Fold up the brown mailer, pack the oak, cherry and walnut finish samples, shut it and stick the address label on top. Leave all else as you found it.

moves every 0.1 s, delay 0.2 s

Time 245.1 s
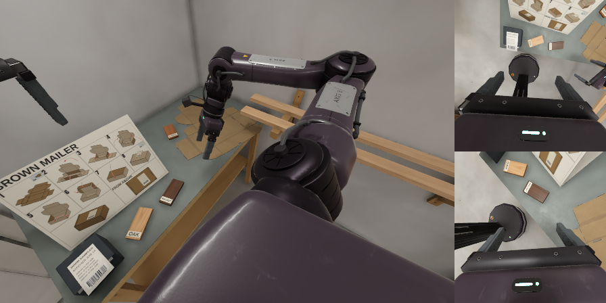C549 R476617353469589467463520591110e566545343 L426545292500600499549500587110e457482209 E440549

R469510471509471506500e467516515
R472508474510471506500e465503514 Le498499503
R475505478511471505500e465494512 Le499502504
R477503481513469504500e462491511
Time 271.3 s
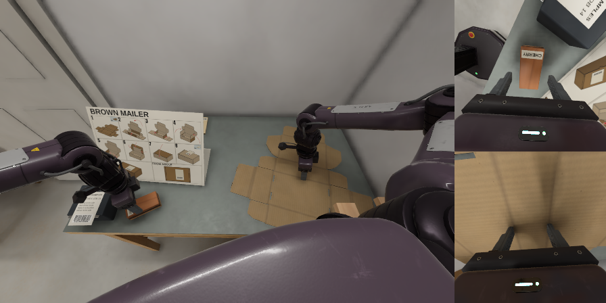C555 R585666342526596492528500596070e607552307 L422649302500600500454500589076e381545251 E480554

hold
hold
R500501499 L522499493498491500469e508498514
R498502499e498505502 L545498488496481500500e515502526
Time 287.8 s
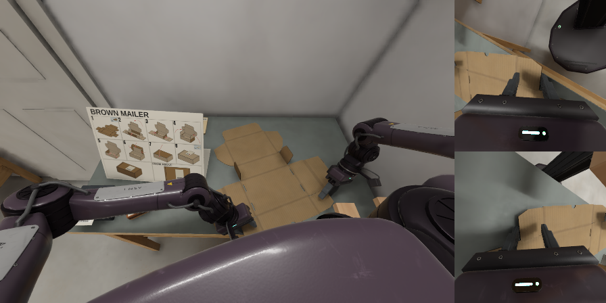C555 R596663312464584460419451469046e621553284 L521663283553584494419549469045e414583274 E480554

R492480496498500505500 L506481502502500494500
R496486497 L503488500e499495503
hold
R499499499 L500499499
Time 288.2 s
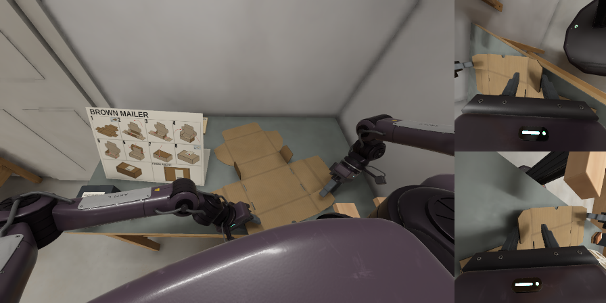C555 R593657311453576456426439472046e621553285 L523657284564577498426561472045e407585269 E480554

hold
hold
hold
hold
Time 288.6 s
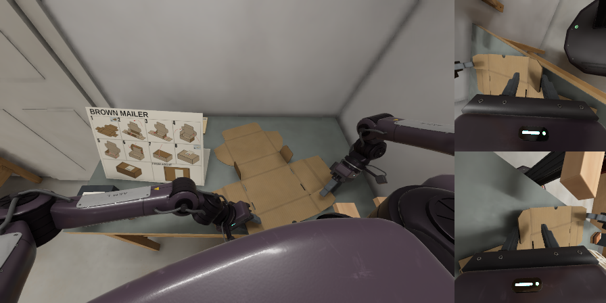C555 R592655311453576456426438472046e621553285 L523655284565576498426562472045e407583269 E480554

R499499498
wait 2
R492491496 L507491502
R484483493500500500484 L515483505501500500485
R478483490501500499500 L522483507500500501500
R473488488501500498500 L526488508499500502500
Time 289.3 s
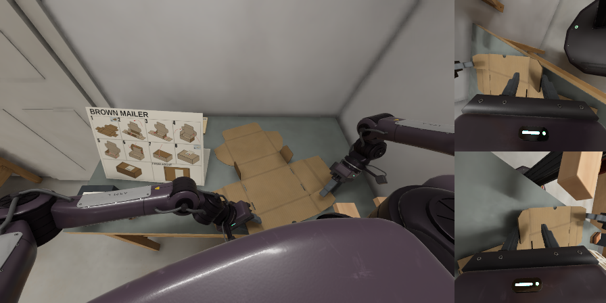C555 R591654310453576456426438472046e621552283 L525654285565576498427562472045e408583270 E480554

R471496488501500497500 L528496509499500504500
R471505488502500495500e501503496 L529504510499500505500
R473513489502500494500e499504502 L526513509498500506500
R477518491503500494500 L521519507498500506500
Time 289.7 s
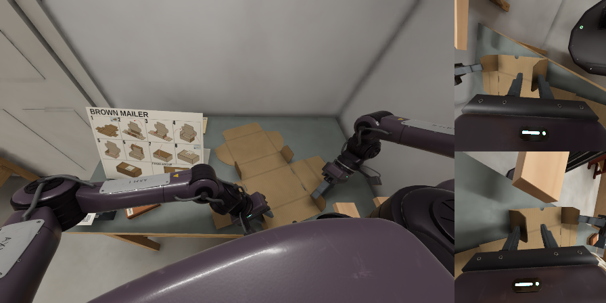C555 R580649306456579457424441471036e624551277 L536649289562579498424559471030e420582278 E480554

R484520493502500495500 L514521505498500505500
R490519495502500496500 L508519503499499504500
R494514497502500497500 L504514501499499503500
R496509497501500498500 L502510500500500503500
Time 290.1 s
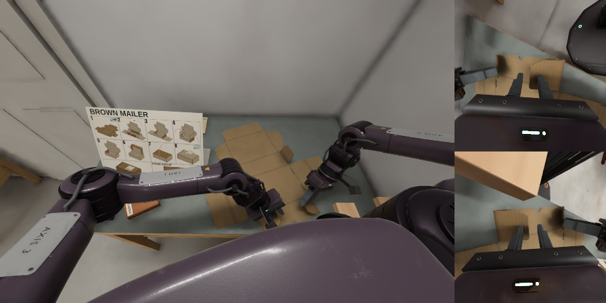C555 R570657302463584459419449469030e623552279 L545657293555584494419551469030e436583282 E480554

R498504498 L501505499
L500501499500500500500
hold
hold
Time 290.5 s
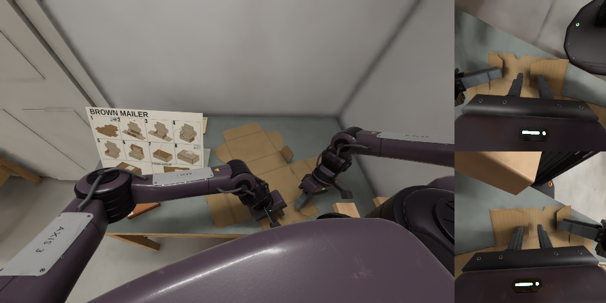C555 R568661302466585461418453468030e622552282 L547662293551586494417547469030e440584282 E480554

R509480502501500498500 L490479495499500502500
R519460506502500495515 L480459492498500504515
R527456510503500494500 L471457489499500506500e483473509
R532464515504501493500 L463465488499499509500e481474507
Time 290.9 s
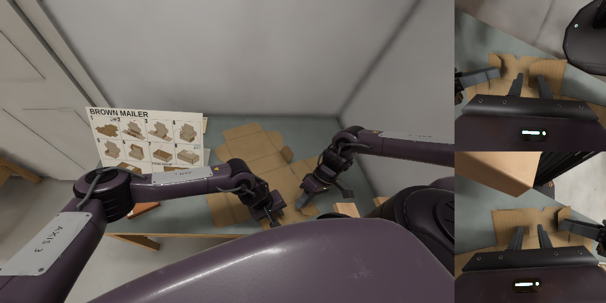C555 R570658302467586461417454468030e623552278 L545658293550586493417545468030e439582282 E480554

R535481527509502494500e502492491 L453481496502498511500e491487502
R536497539513503495500e500490498 L446497505506497513500e477483500
R536505543513503494500 L443505508507496512500
R534508543513503494500 L444509508506497512500
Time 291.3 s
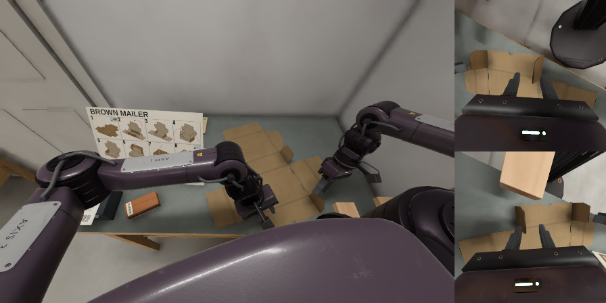C555 R584644311475592470413465466043e626550270 L529644290538592494412534467045e430573285 E480554

R531516541511502494500 L448517509503499512500
R529524539508501493500 L452525510501499511500
R527528539507501492500 L453528511500499510500
R525526536506500492500 L456526509500500509500
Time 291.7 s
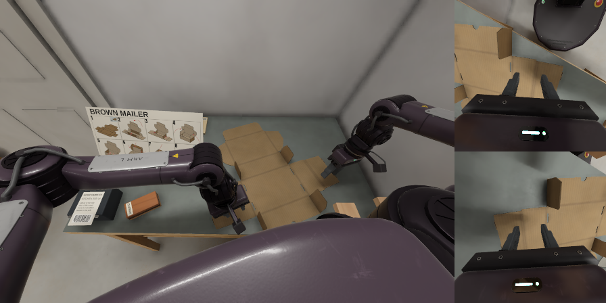C555 R599649330482598488409479465045e625549273 L505649294521598503409521465045e419567283 E480554

R515515521504500495500 L473515505500500505500
L492504500
R501499498
hold
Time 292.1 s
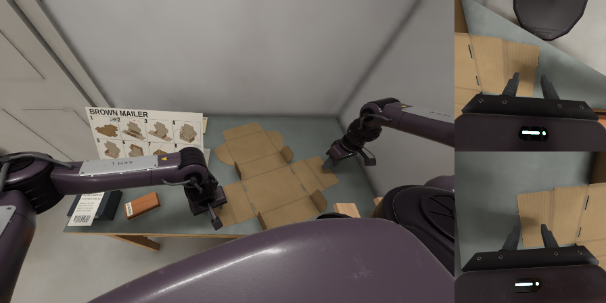C555 R609659344491600496407490464045e621551283 L488659298509600503407509464045e414568279 E480554

R500499499
L499500500
R499499501 L499500500
L499500500
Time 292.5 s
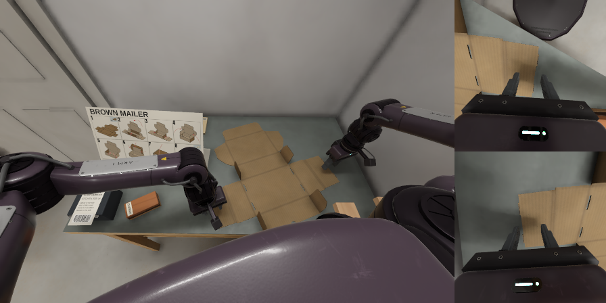C555 R609659344492600497407491464045e621551283 L488659298509600503407509464045e413568280 E480554

hold
R500498499
hold
R499499499
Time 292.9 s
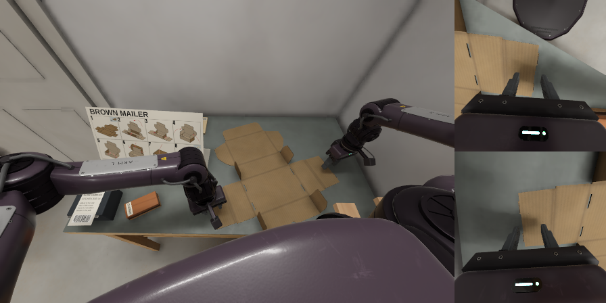C555 R609659345492600497407491464045e621552283 L488659298509600503407509464045e414568280 E480554

R500505498 L500505500
R502515497500501500500 L500515503500501501500
R503518497 L499519503
R501514497500501500500 L500515501500501500500
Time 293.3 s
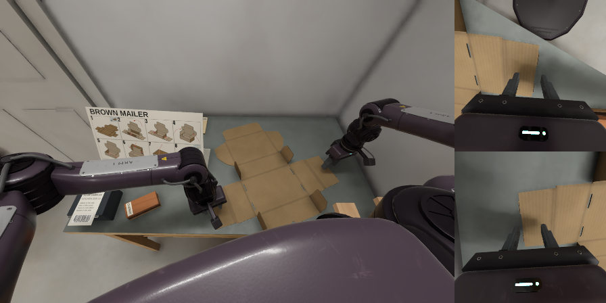C555 R609660345492600497407491464045e621552284 L488660299509600503407509464045e414569280 E480554

R494507496 L503508500
R483502493 L508503501
R480502492 L511502503
R488502495 L512502503
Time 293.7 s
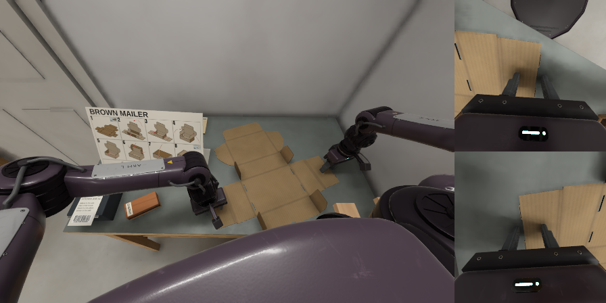C555 R610666344492600497406492466045e620553286 L488667300507600503406508466046e416571280 E480554

R491498496 L509498502
R490490496 L509491502
R489483497 L511483502
R487481495 L512480502
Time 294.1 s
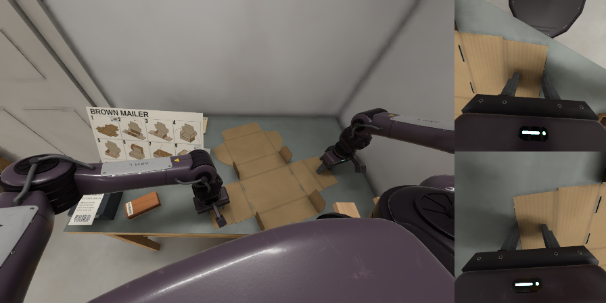C555 R607666343494600498406494466047e621553285 L490667300505600502406505466048e419572282 E480554

R485483493499499503507 L514481503502500496507
R483485493 L516482504
R482487493 L519484505e508489506
R480490492 L520486505e511487507
